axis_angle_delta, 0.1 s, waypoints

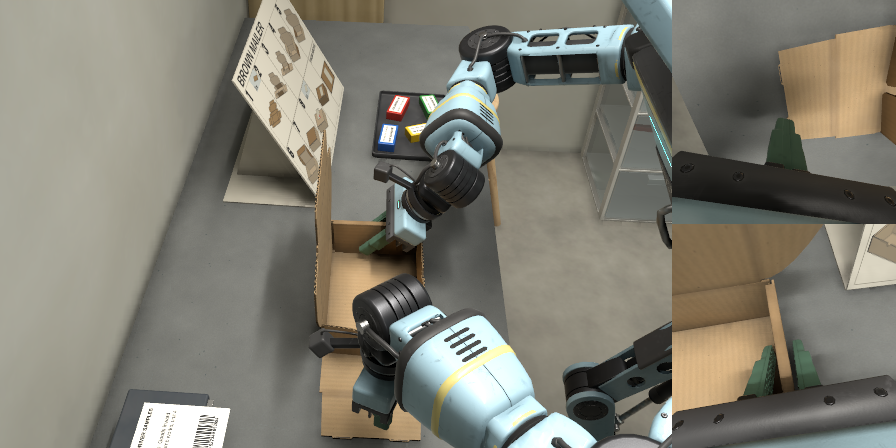R 551 -119 27, 62 -10 -77, 2 -99 15, 23. L 517 256 61, 0 1 -100, -36 -93 -1, 0. Base. Camera 544 815 901, 5 -74 -67, -100 -7 1

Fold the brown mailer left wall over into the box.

right position: 0.1 0.1 -0.8; rotation: -0.15 -0.94 -0.31 0.9
left position: -0.1 1.2 -4.3; rotation: 0.06 0.02 1.00 4.7
base: 0.0 0.0 0.0
